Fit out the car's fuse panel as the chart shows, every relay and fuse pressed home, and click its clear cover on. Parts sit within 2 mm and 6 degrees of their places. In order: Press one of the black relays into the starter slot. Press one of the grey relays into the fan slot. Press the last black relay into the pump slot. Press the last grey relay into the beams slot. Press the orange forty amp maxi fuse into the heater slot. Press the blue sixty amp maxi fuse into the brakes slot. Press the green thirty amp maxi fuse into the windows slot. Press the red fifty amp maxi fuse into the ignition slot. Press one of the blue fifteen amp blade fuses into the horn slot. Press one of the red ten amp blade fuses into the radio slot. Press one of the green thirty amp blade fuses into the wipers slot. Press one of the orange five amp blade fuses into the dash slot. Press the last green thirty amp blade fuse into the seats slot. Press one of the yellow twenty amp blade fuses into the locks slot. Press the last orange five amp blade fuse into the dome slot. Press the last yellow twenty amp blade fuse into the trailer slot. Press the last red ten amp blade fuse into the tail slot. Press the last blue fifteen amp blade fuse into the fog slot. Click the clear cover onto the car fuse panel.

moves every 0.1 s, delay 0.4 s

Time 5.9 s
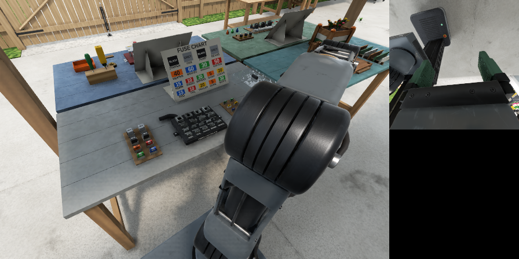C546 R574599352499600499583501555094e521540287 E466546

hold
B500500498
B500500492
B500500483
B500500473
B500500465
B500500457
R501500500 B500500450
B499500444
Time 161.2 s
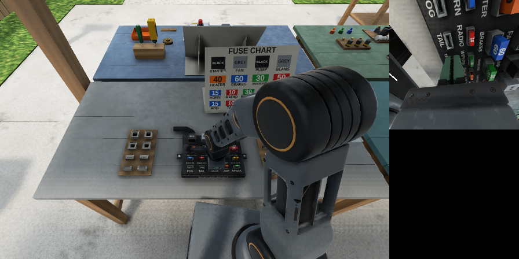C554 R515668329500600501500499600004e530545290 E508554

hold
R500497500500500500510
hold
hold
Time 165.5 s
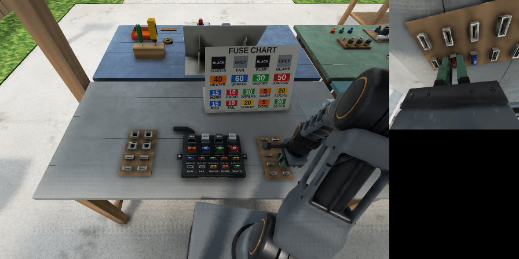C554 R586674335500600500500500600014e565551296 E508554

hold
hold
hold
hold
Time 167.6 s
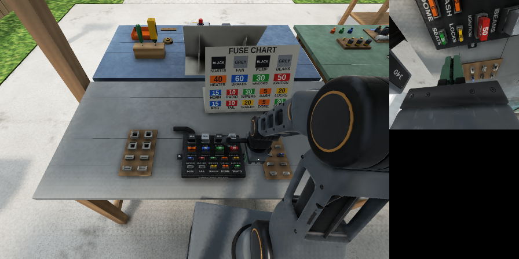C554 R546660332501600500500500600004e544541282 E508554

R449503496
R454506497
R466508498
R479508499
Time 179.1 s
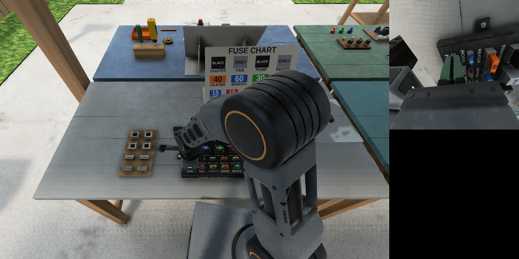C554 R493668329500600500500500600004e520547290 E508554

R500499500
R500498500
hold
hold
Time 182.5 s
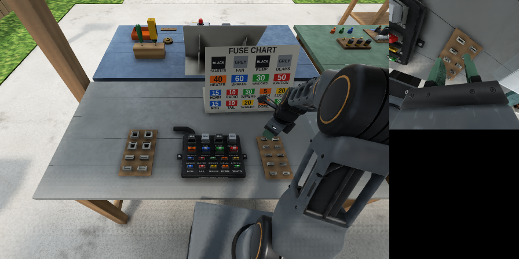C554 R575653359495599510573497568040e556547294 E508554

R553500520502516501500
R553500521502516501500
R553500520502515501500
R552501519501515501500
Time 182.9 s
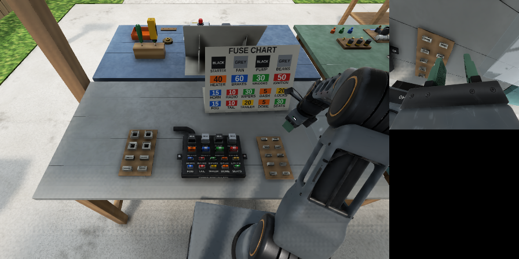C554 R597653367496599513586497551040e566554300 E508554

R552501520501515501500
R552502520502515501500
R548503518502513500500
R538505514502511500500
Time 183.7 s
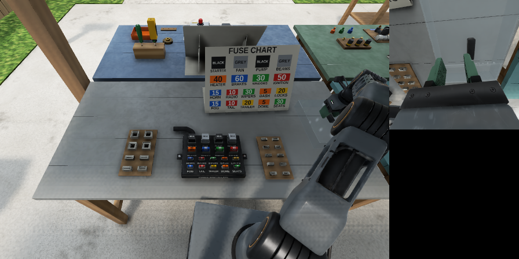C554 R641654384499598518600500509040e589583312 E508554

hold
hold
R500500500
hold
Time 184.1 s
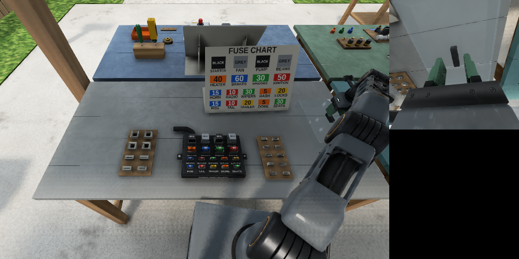C554 R648655386500598519600500502040e593594314 E508554

hold
R500508499
R500515499
R500519499
R500518500500500500490
R500513500
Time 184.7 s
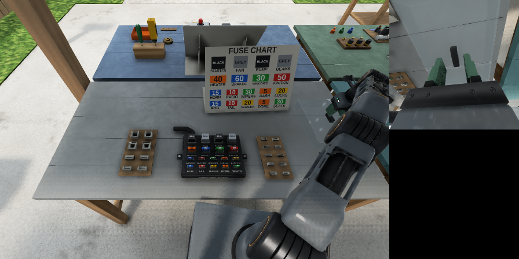C554 R648656386500598519600500502040e593594314 E508554

R500507500
hold
R500501500
R501500500500500500470
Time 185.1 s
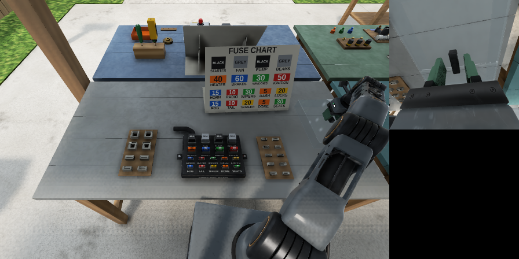C554 R648663386500598519600500502040e593596315 E508554

hold
R500500500
hold
hold
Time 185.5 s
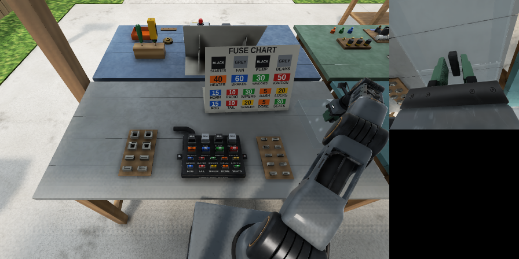C554 R648664386500598519600500502030e593597315 E508554

hold
R500495500
R499489499
R495478498500502500500
R489471496500504500500
R479465492500507500500
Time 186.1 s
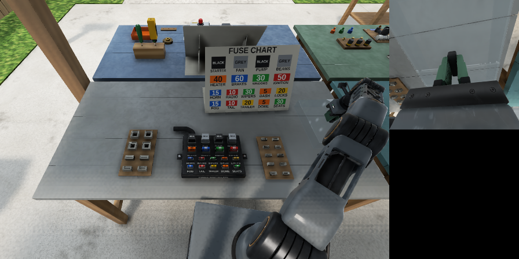C554 R648664386500598519600500502015e593597315 E508554

R469464487500511500500
R460465484500514501500
R455470483500515501500
R454478483500516500500
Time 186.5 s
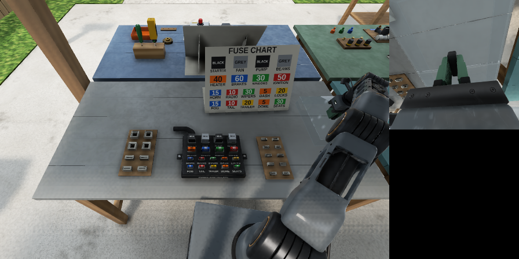C554 R647658385500598519600500500015e591589313 E508554

R454485483500516500500
R454492484500516501500
R454498484500516501500
R454500484500516501500
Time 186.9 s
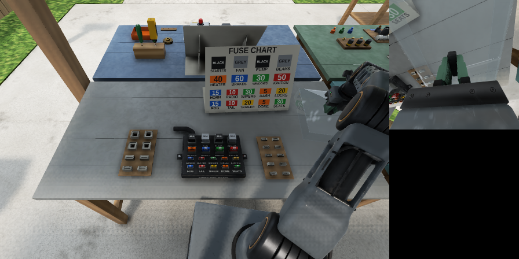C554 R631643379504598519598500480015e580566306 E508554

R454500484500516501500
R454499485500515501500
R453500485499516500500
R453499485499516500500
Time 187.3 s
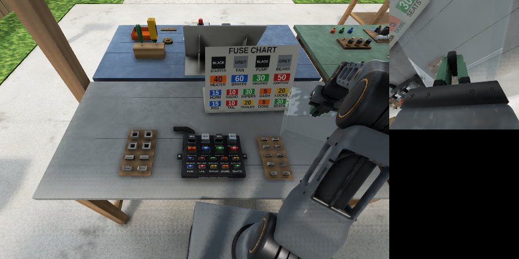C554 R611639372508598518591500458015e567553298 E508554

R454500485500516501500
R454500485500516501500
R453500486500516501500
R452499487500516501500
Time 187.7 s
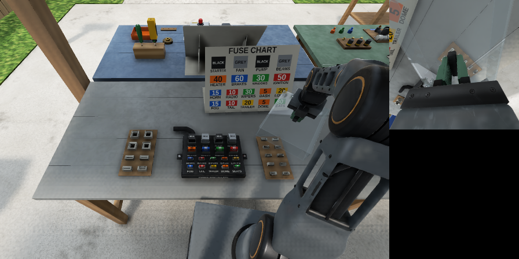C554 R592639365512598515578500438015e557546291 E508554

R452499486500516501500
R453500487500516501500
R453500487500516501500
R453500488500516501500
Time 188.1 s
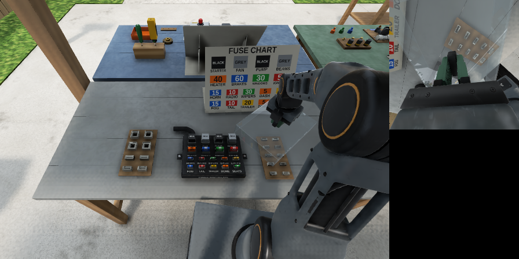C554 R572639359515598512561500421015e549542285 E508554

R452500488500516501500
R451503488500517500500
R452508488499516500500
R454516489499515501500
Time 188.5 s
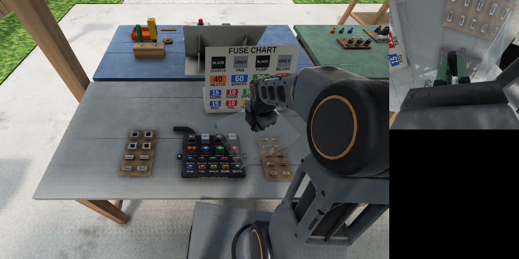C554 R552639353518598508541500409015e543541280 E508554

R457522491500515501500
R465525493500512501500
R476524495500508501500
R487519498500504501500
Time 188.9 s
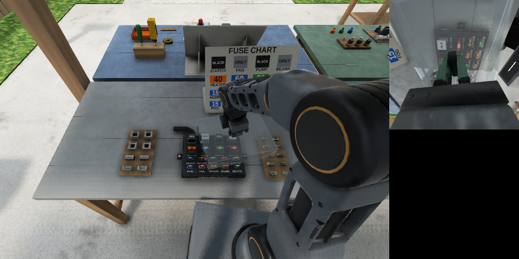C554 R532640348520598504518500402015e538541280 E508554

R495514499
R499508500
R500504500
hold
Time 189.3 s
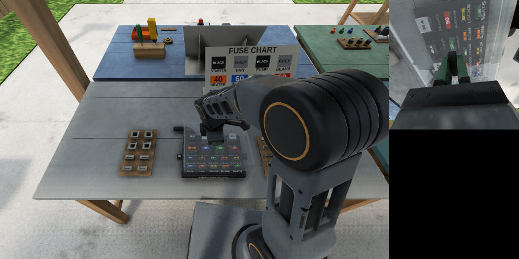C554 R517650345519598500501500400015e531544286 E508554

hold
hold
hold
hold
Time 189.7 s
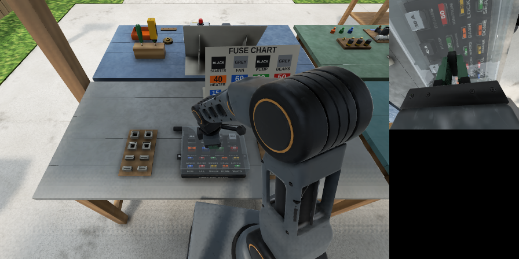C554 R516654344519598500500500400015e530545289 E508554

R500503500
R500506500
R500507500
R500506500
R500508500
R500510501
R501514500
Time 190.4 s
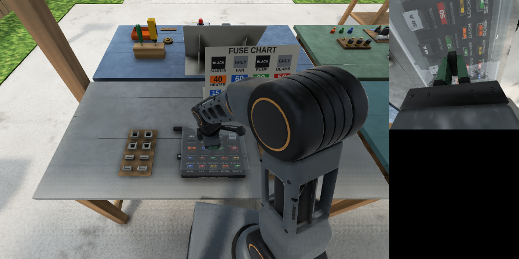C554 R516656344519598500500500400015e529546290 E508554

R502518500
R502518500
hold
R501513500
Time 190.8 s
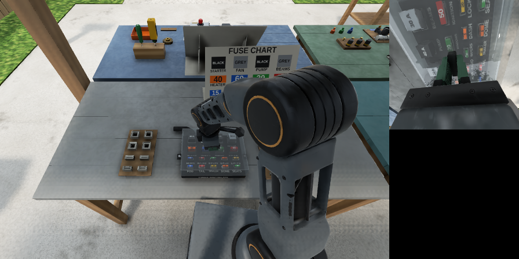C554 R516658345520598499500499400015e528546292 E508554

R501508500
R500503500
R500498500
R500496499
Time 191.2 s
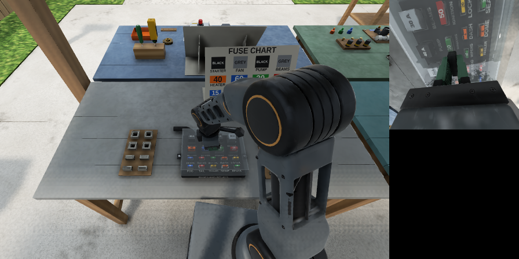C554 R516658345520598500500500400015e528547293 E508554

hold
hold
R500498500500500501515
R500499500500500501530
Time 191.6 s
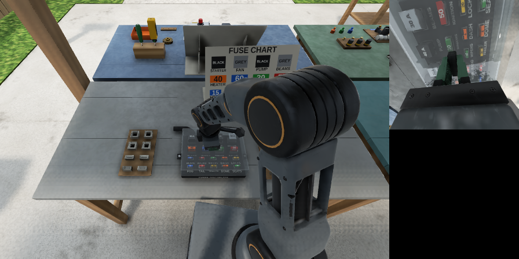C554 R516658344520598500500500400015e529546291 E508554

R500494500
R500486499500500501540
R500473498500500500538
R501462496500500500540
R503453493500500500535
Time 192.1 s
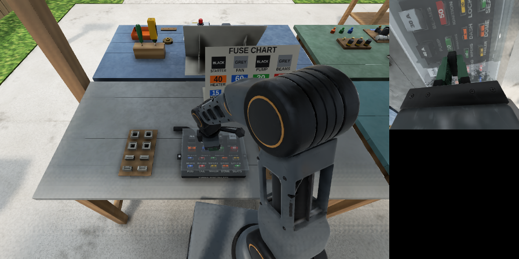C554 R516658344520598500500500400015e529546292 E508554

R504450489500500500540
R504455487500500500532
R504463487500500500527
R504474490
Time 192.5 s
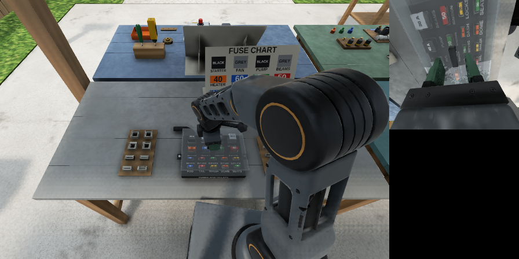C554 R516647344519598500500500400049e532543284 E508554

R502484494
R501493498
hold
hold
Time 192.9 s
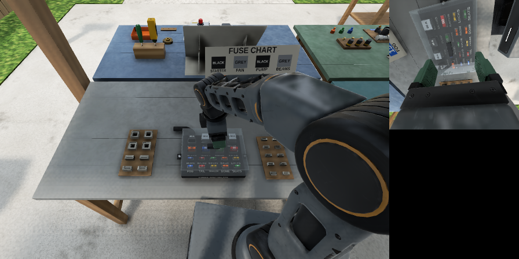C554 R518628339519598501500501400085e538539270 E508554

hold
hold
hold
hold
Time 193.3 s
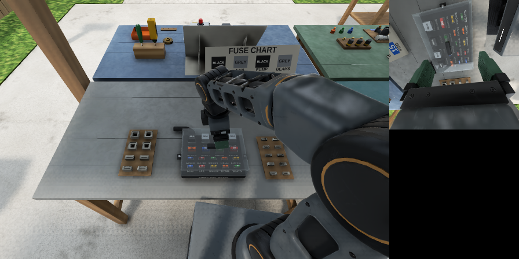C554 R518624337519598500500500400094e539538267 E508554

hold
hold
hold
hold
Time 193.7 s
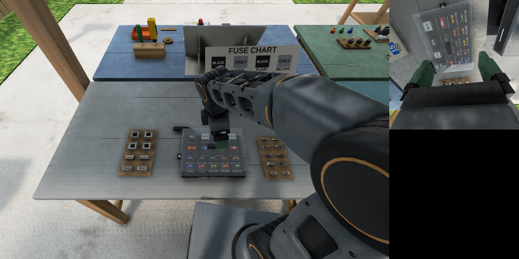C554 R518624337519598500500500400094e539538267 E508554

hold
hold
hold
hold
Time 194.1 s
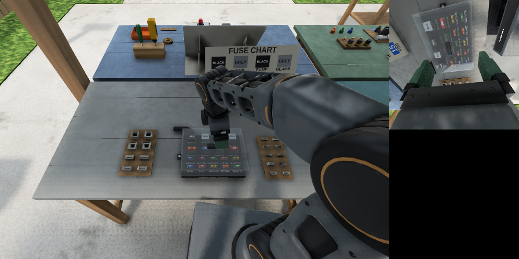C554 R518624337519598500500500400094e539538267 E508554

done
